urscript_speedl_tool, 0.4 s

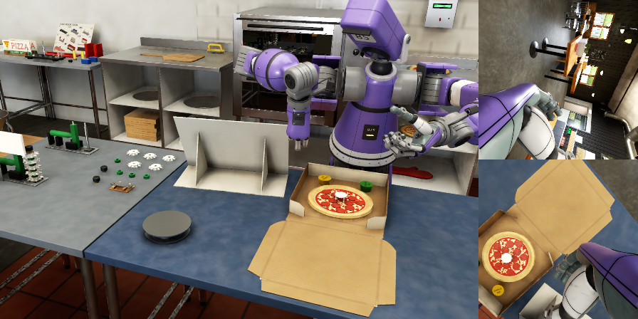R 193 446 1198, 11 55 83, -7 83 -55, 44, tips 15 17 124, 24 76 126, 6 77 126, -10 40 66. L 345 305 884, -86 -51 -5, 29 -57 76, 60, tips 15 -9 124, 24 -84 125, 7 -84 125, -10 -40 66. Base. Camera 1570, 0 41 91, 100 -1 0

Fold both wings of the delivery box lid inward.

speedl(in_tool([0.000, 0.000, 0.000, 0.00, 0.00, 0.00]), a=5) # right
rq_move(137) # right
set_thumb([0.000, 0.000, 0.000]) # right
set_index([0.000, 0.000, 0.000]) # right
set_middle([0.000, 0.000, 0.000]) # right
set_ring([0.000, 0.000, 0.000]) # right
speedl(in_tool([0.083, -0.057, -0.085, -0.20, 2.35, -1.76]), a=5) # left
rq_move(96) # left
set_thumb([0.000, 0.000, 0.000]) # left
set_index([0.000, 0.000, 0.000]) # left
set_middle([0.000, 0.000, 0.000]) # left
set_ring([0.000, 0.000, 0.000]) # left
set_base([0.000, 0.000, 0.000])
